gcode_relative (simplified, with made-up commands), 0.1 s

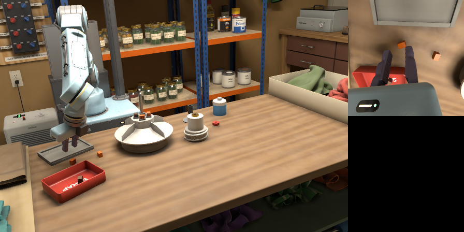R 566 -147 68, -29 -18 -94, -54 84 0, 27. Base. Camera 1591 -224 521, -86 37 -37, 42 91 -6

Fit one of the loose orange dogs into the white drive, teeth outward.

G91 G1 X0.1 Y0.1 Z-4.5 A-0.1 B-0.1 C2.4 S26.7
